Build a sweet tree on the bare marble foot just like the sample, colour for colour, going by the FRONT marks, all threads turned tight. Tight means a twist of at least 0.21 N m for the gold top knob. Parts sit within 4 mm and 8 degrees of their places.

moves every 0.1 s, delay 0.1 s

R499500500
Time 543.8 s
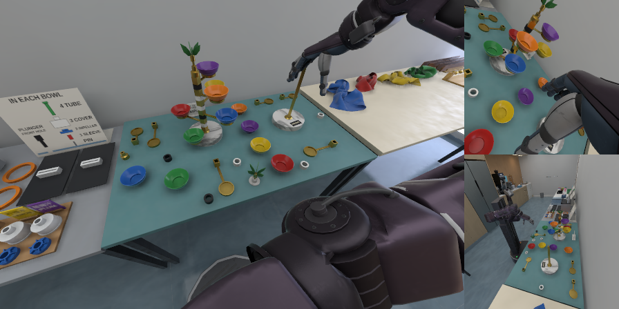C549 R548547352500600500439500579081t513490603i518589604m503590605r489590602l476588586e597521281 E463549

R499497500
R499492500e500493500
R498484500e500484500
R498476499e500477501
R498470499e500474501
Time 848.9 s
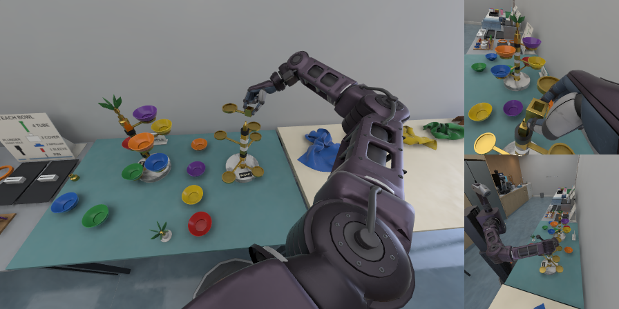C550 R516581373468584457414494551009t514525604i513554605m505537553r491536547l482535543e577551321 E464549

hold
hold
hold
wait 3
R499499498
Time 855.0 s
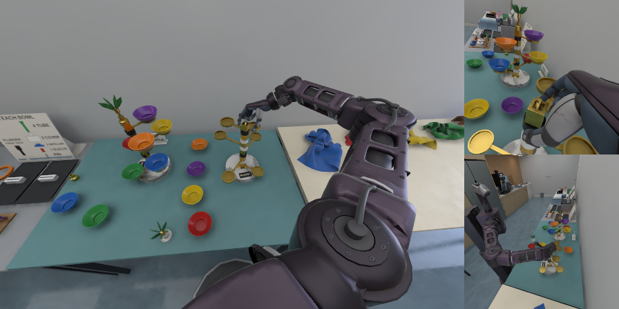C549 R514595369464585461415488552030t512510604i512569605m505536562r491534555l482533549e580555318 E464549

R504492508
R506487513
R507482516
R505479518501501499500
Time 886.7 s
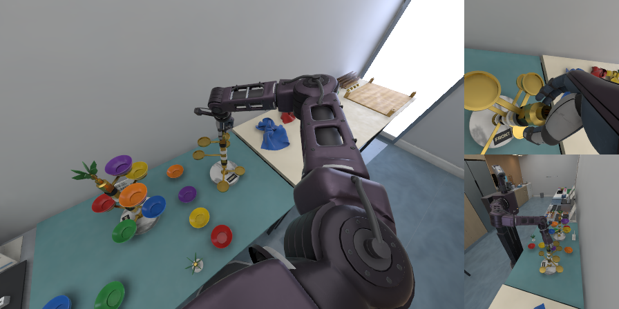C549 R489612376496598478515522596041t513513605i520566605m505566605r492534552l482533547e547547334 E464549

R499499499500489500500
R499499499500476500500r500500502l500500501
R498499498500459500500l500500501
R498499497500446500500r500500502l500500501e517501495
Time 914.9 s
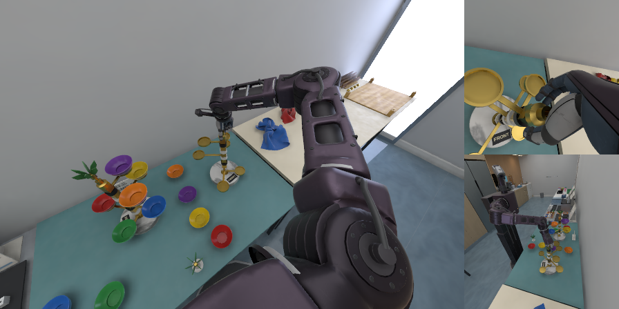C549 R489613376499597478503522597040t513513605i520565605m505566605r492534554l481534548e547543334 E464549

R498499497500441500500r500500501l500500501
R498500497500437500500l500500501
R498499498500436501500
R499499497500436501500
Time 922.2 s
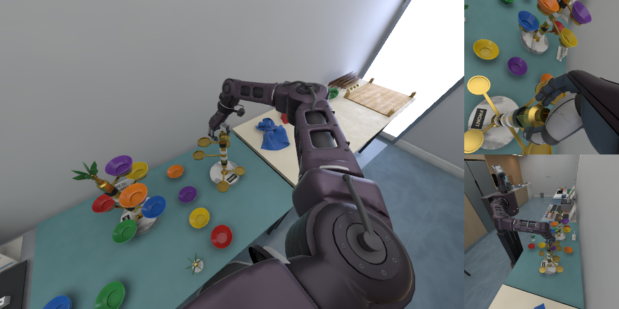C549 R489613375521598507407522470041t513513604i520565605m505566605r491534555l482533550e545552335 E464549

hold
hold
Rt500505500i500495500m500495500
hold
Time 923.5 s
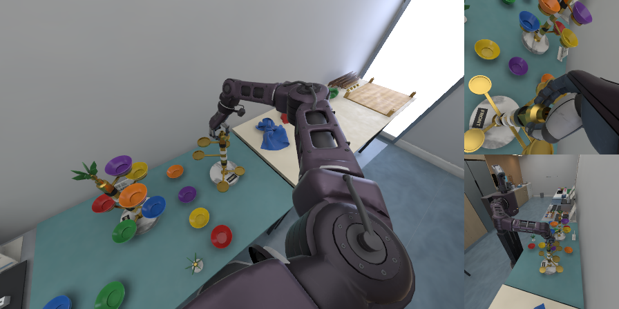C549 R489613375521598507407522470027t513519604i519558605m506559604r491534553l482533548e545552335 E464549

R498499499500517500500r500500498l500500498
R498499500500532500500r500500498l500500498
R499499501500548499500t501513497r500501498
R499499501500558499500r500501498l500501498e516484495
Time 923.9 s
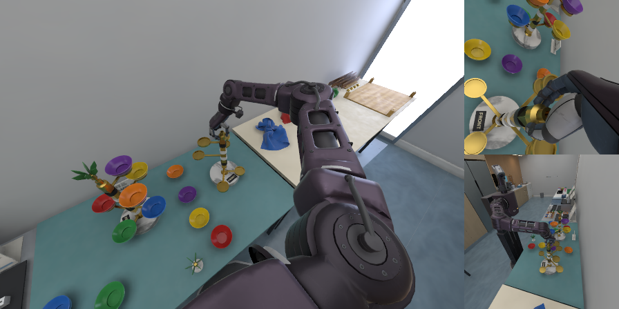C549 R489613375522598502403522488026t513519604i520556604m506558605r491534550l482534545e548551334 E464549

R499499501501563500500r500501498
R500499501501564500500
R501499501500565500500
R501500500500565500500
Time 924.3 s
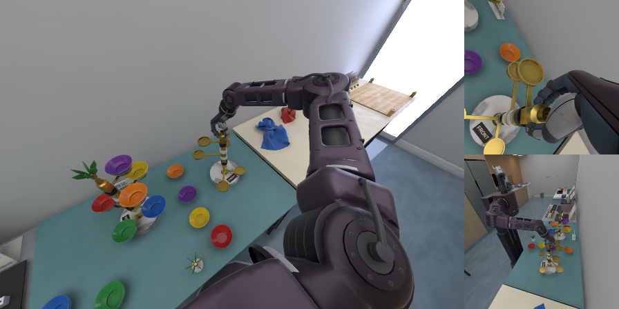C549 R489613375518597487422522558026t513519604i520557604m506559605r492535548l482535543e552545333 E464549

R502500500500565500500
R502499500500558500500t502512498m499493498r500501499l500501499
R502499499500548500500
R501499498500532500500
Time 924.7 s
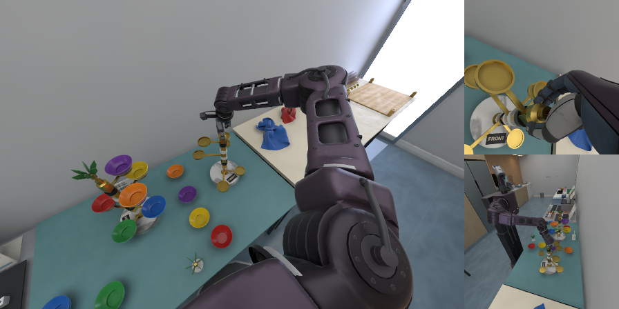C549 R489613376503597478487522597026t513520604i520557605m506560605r492535547l482535543e549542333 E464549

R501499498500517500500
hold
hold
hold
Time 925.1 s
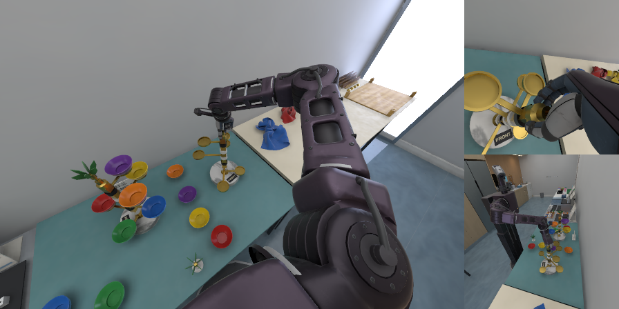C550 R489612376496598478516522596025t514520604i520557605m505560605r492536547l481535542e546542334 E464549

Rt500505499i499497500m500496499
Rt500499500i500499500m500499500
Rt500498500i500502500m500502500
Rt500496500i500504500m500504500
Rt499494500i500507500m500506500r500500501l500500501
Ri500507500m500505500r500499505l501498503
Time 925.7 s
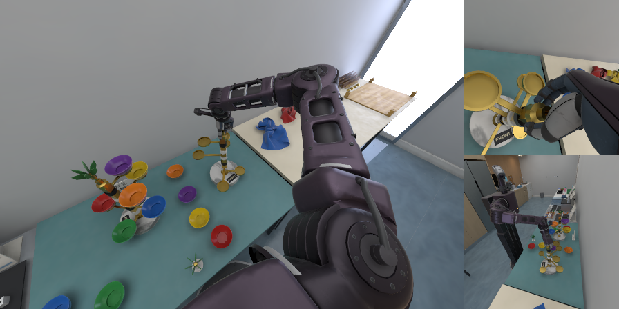C549 R489612376496597478516522596031t514518605i520560605m505562605r492536547l481535542e546542334 E464549

Rt499497500i500504500m500502500r500499504l501498505
Rt499499500i500501500l500499502
Rr500498503l500498503
hold
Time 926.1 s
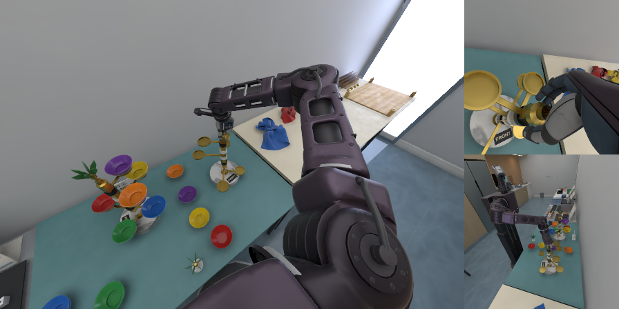C549 R489613376496597478516522596041t513513605i520566605m505566605r492534551l482534546e545542334 E464549

R499499498500494500500l501499502
R499499499500483500500r500500501
R498500499500467500500l500501501
R498500498500452500500r500501501
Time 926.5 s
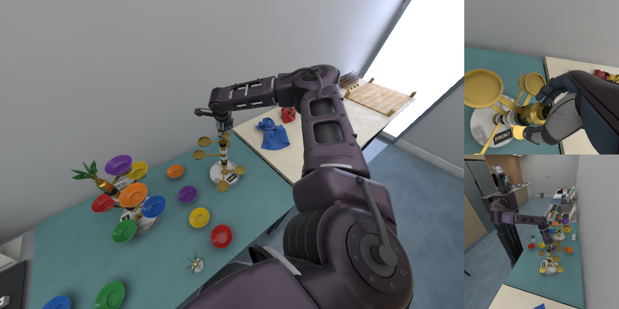C549 R489612376498597477508523597041t513513605i520566605m505566605r492533554l482532549e547542334 E464549

R498500497500442500500
R498499497501437500500r500501501l500500501
R498499498500436501500
R499499498500436501500r500500501e501509500
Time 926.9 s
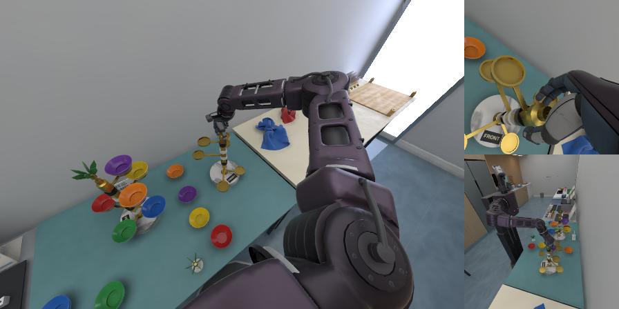C549 R489613375513597481445523580041t513513605i520566605m505566605r492534555l482533550e552545333 E464549

R499499497500436501500
R499499496501435500500
R500499496501442500500
R500499497500453501500
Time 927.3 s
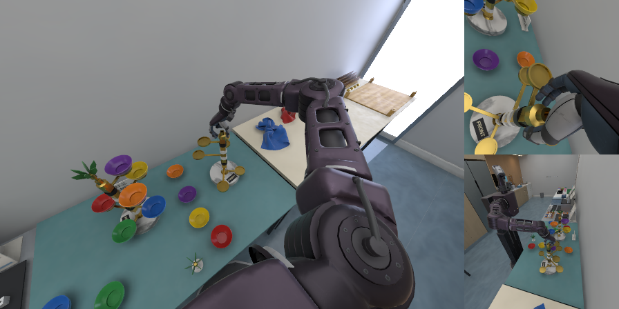C549 R489613375522597496404523515041t513513605i520566605m505566605r492534555l482533550e550549334 E464549

R500499498500468501500
R499499498500483500500
R500499498
hold
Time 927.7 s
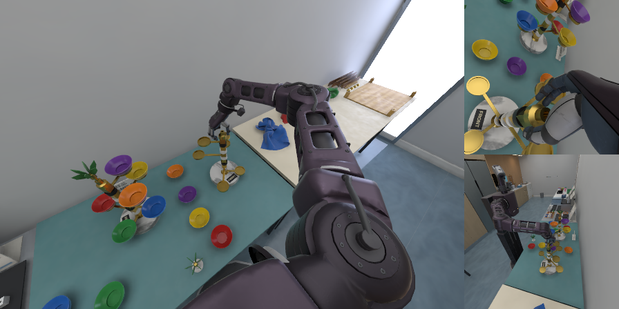C549 R489613375521598506407521470041t513513605i520566605m505566605r492534555l482533550e545553335 E464549

hold
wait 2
Rt500505500i500495500m500495500
hold
Rt500505500i500495500m500495500
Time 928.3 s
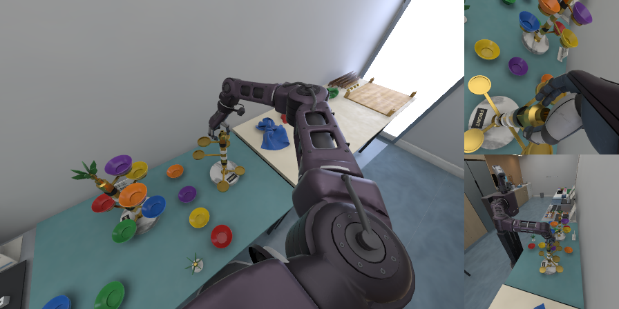C549 R489613375521598507407522469038t513514605i520565605m505565605r492534555l482533550e545553335 E464549

Rt499500500i500496500m500495500
Rt500502499i499500500m500499500
Rt500507499i499499500m500499500r500500499l500500499
Rt501512497i499497499m500497498r500500497l501500498
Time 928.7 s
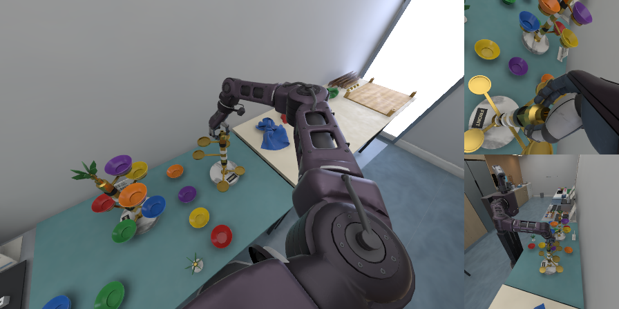C549 R489613375521598507407522469031t513516605i520559605m505559605r492534555l482533550e545553335 E464549

Rt501514497i500495499m500496498
Rt501514497i500495499m500495498r500500497l501501498
Rl501500498
Rr500500498l500500498
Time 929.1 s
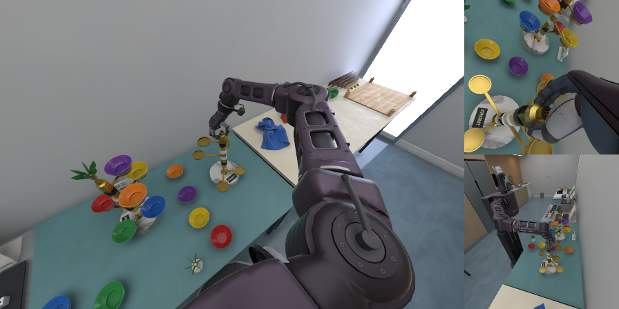C549 R489613375521598507407522469026t514519604i520557605m505558604r492534552l483533547e545553335 E464549

Rt500513497m500495499r500500498l500500498
R498499498500506500500r500500498l500500498
R498499499500517500500r500500498e508495499
R498499500500533500500
R498499500500548500500r500501498l500501499
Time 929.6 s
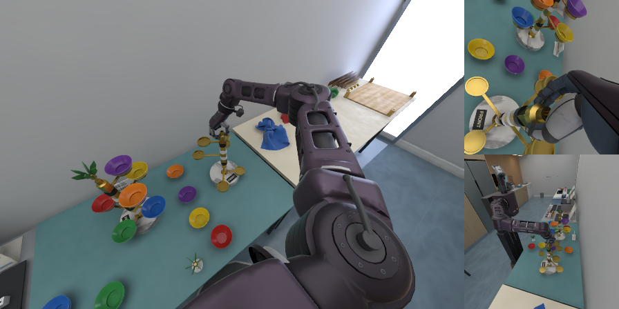C549 R489613375522597504404522481026t513519604i520557605m505558605r492533549l482533545e546553335 E464549

R498499501501559500500e518486495
R499499501501563500500
R499499501500565500500
R500499501500565501500t503513497r499501499l500501499
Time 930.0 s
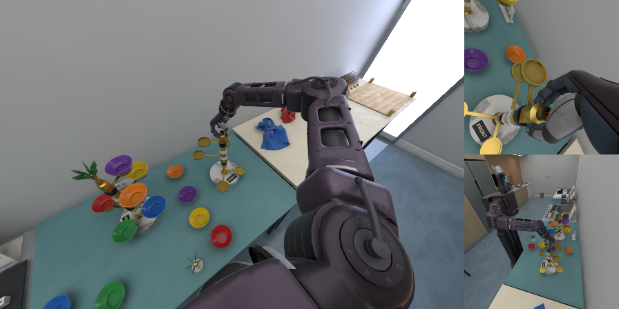C549 R489613375520597489416523550026t512519604i520557605m505558605r492534548l482534544e552548333 E464549

R500499501500565500500e492488501
R501499500500564500500
R501499500500559500500
R501499499500549500500e482496504
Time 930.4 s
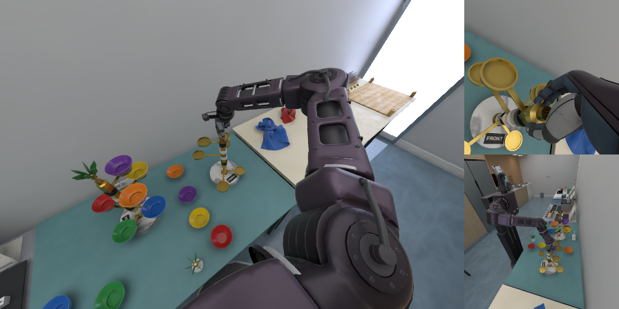C549 R489613376504597478479522595026t512520604i520557605m505559605r491535547l482535543e550543333 E464549

R500499499500532499500
R500499499500517499500
hold
hold
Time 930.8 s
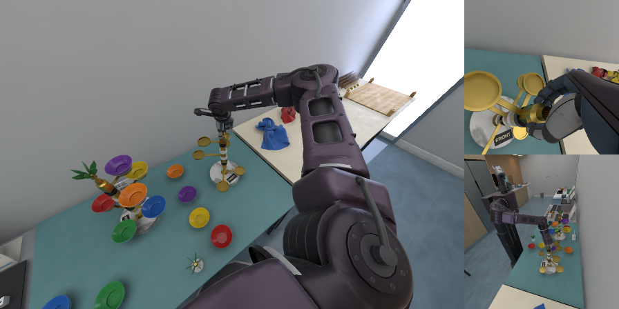C549 R489613376496598479516522596026t512520604i520557605m505559605r491535547l482535543e545542334 E464549

Rt503510498r500501500
Rt502506499i499498500m500497499
Rt501502500i500499500m500499500
Rt500499500i500501500m500501500r500499500
Rt500497500i500503500m500503500
Rt500496500i500505500m500505500
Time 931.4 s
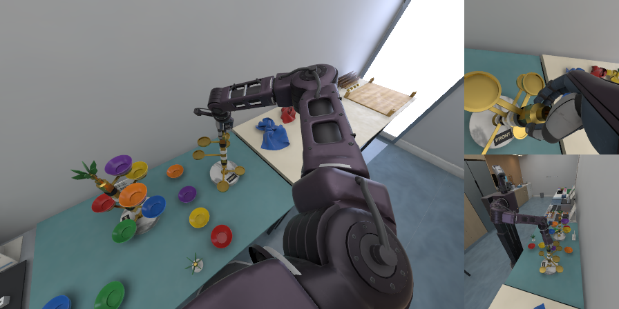C549 R489613376496598478516522596028t513518604i520558605m505560605r491536547l482535543e545542334 E464549

Rt500495500i500506500m500505500r500499503l500499501
Rt500497500l500498505
Ri500503500r500499506l500499504
hold
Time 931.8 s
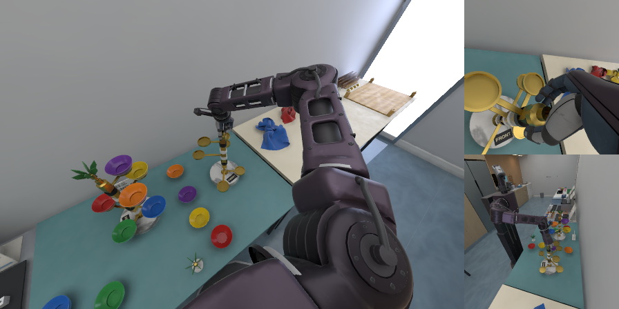C549 R489613376496598478516522596039t512514604i520564605m505565605r492534549l482534545e545542334 E464549

Rl500500501
R500499498500498500500r500500502l500500501
R499499498500489500500
R499499498500476500500l501500501
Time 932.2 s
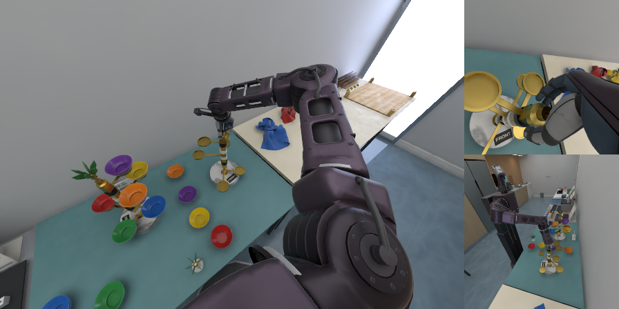C549 R489613376496597478516522596040t512513604i520565605m505566605r492533554l481533548e545542334 E464549

R498500498500459500500r500501501l501500501
R498500498500446500500e517503496
R498499497500438500500l500500501
R498498497500436501500
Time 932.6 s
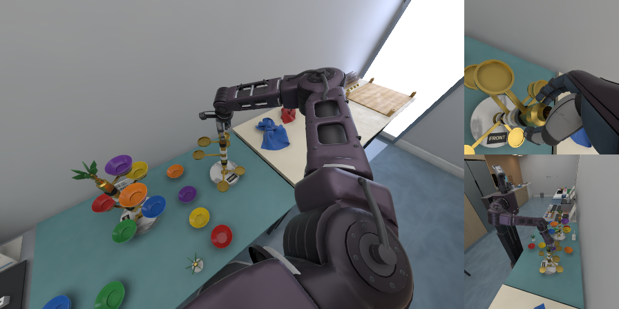C549 R489613375507597478472523593040t512513604i520565605m505566605r492534555l482533549e550543333 E464549

R499499497500436501500
R499499497500436501500
R500499497501436500500
R499499496501437500500
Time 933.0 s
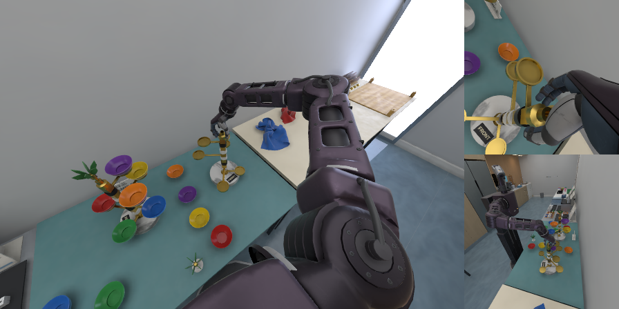C549 R489613375520597489413523544040t512513604i520565605m505566605r492534555l482533549e552547333 E464549

R499500497500446501500e481510506
R499500497500459501500
R500499498500477500500
hold
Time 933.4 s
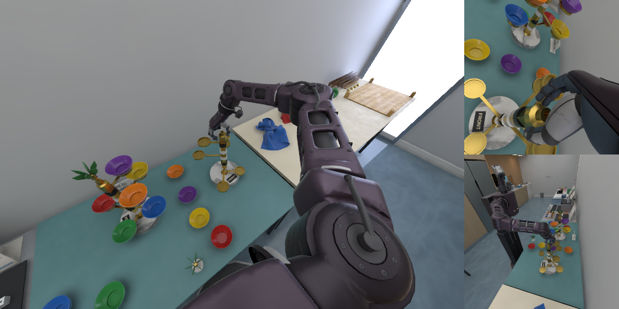C549 R489613375521598505405522478040t512513604i520565605m505566605r492534555l482533549e546552335 E464549

hold
hold
hold
Rt500505500i500495500m500495500
hold
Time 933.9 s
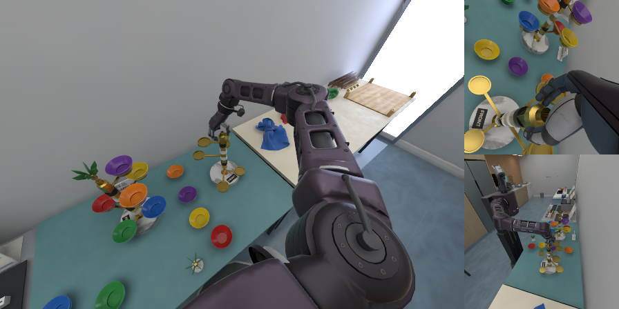C549 R489613375521598506407522470039t512513604i520565605m505565605r492534555l482533549e545552335 E464549

Rm500495500
Rt500499500i500496500m500495500
R499499499500499500500t500501500i500501500m499500500
Rt500506499i500499500m500499499r500500499
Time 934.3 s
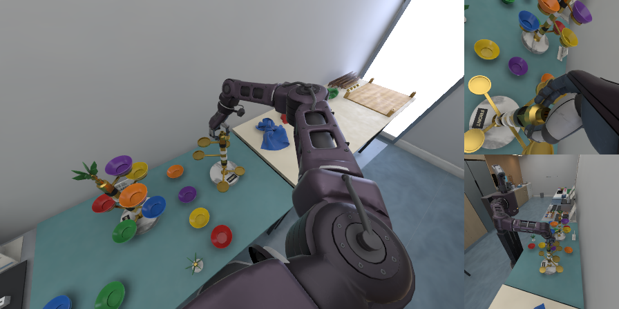C549 R489613375521598506407522470031t512516604i520559605m505559605r492534555l482533549e545552335 E464549

Rt501512498i500497499m500497498r500500497l500500498
Rt501514497i499495499m500496498l501500498
R499499498
Rt500512497i500496499m500495499r500500498l501500498
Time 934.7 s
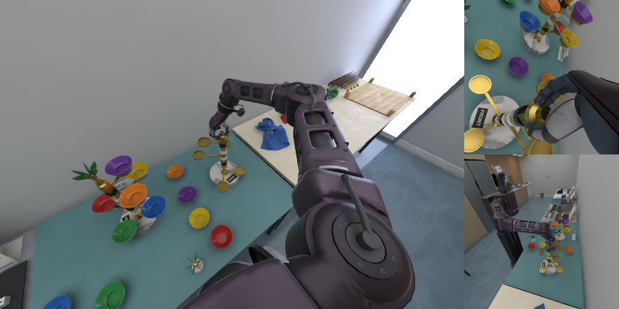C549 R489613375521598506407522469027t513519604i519558604m505558604r492534553l482533548e544552335 E464549

Rr500500498
Rr500500498l500500498
R498499498501506500500i499497500r500500498l500500498
R498499499501517500500r500500498
R498499500501533500500t501513498r500500498l500501498
R499499500500548500500e518488495
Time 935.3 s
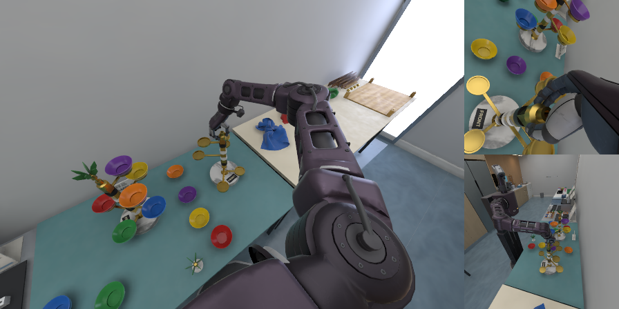C549 R489613375522597505405522477026t513518604i520557605m505558604r492534550l482533545e546552335 E464549

R499499501500559500500
R499499501500563500500r500501499l500501499
R499499501500564500500
R500500501500564500500
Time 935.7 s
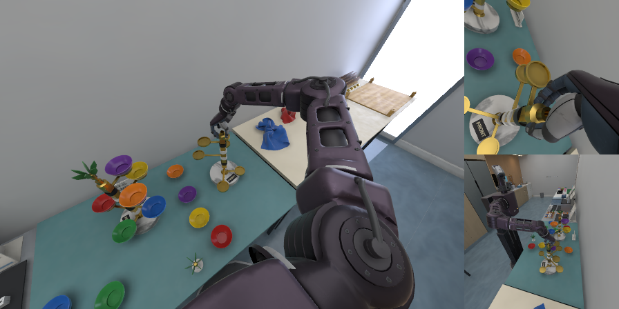C549 R489613375521597490412523541026t512519604i519557605m505558604r492534548l482535543e552547333 E464549

R501500500500564500500e492488501
R501500500500564500500m500494498r499501499
R501499500500559500500
R501499499500548500500e482496504
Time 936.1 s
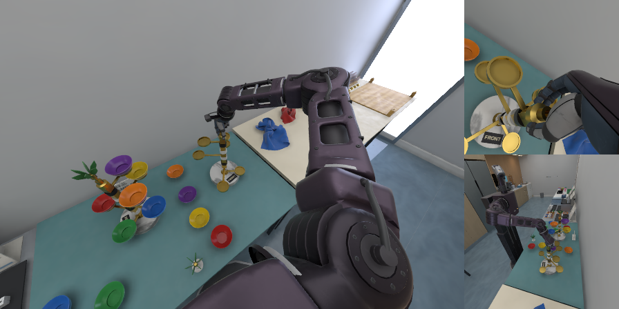C549 R489613376507597478469523592026t512520604i520558605m505559604r492535547l482535543e550543333 E464549

R501499499500532499500
R501499498500517499500
R500500498
hold
